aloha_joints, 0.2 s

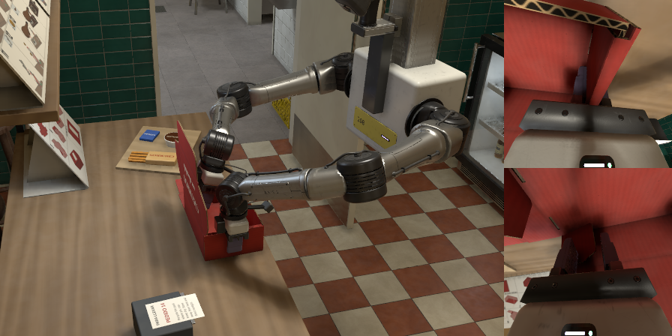R joints 77 19 -81 84 61 -85 72, 624 -52 69, 31 0 -95, 14 99 4, 40. L joints 96 23 -115 78 100 -69 44, 608 132 34, 0 0 -100, 14 99 0, 9. Torso joints 317. Base. Camera 1130 1275 1022, -38 -77 -51, -90 44 2
[1.671, 0.404, -2.005, 1.370, 1.748, -1.201, 0.774, 0.10, 1.348, 0.339, -1.409, 1.468, 1.066, -1.489, 1.251, 0.42, 0.317, 0.000, 0.000, 0.000]

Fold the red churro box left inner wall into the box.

[1.672, 0.403, -2.005, 1.369, 1.748, -1.204, 0.770, 0.00, 1.326, 0.491, -1.326, 1.618, 1.181, -1.473, 1.228, 0.00, 0.317, 0.000, 0.000, 0.000]
